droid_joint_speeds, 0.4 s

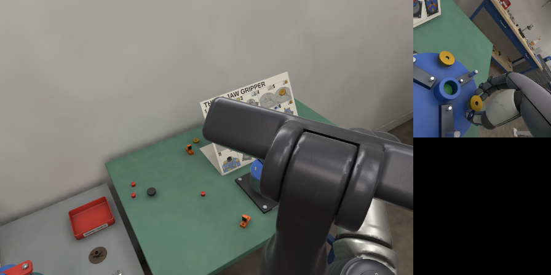R joints 113 33 41 84 -92 -84 136, 541 -268 966, 0 0 -100, -3 -100 0, 27, tips 13 19 104, 20 59 105, 6 58 105, -9 36 47. Torso joints 831. Base. Camera -77 108 1721, 75 -16 -64, -25 -97 -5

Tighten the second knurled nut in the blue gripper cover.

[0.42, 0.65, -0.33, 0.68, -0.91, 1.16, -1.50, 0.65, 0.000, 0.000, 0.000, 0.000, 0.000, 0.000, 0.000, 0.000, 0.000, 0.003, -0.005, 0.012, -0.003, 0.000, 0.000, 0.000]
